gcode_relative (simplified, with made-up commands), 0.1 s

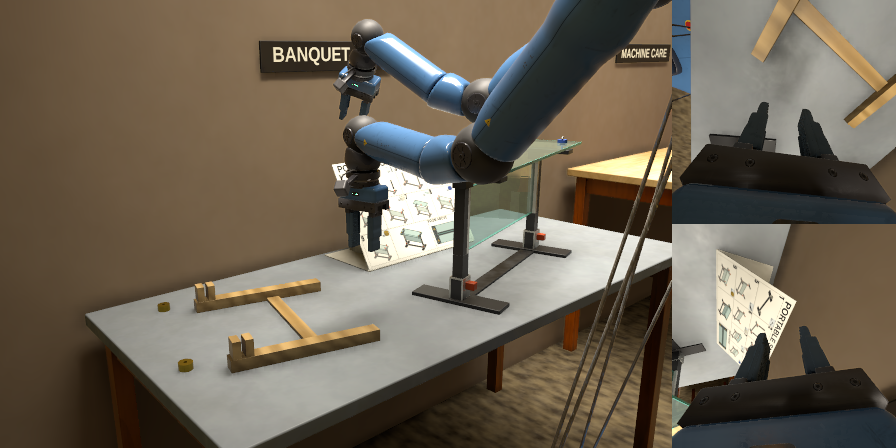R 730 -380 407, 36 -38 -85, 93 13 33, 42. L 562 -65 178, 0 0 -100, 97 -25 0, 42. Base. Camera 69 1032 532, 44 -86 -25, -89 -45 -2

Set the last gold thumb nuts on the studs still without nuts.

M100 (base) 14.0 5.7 1.2
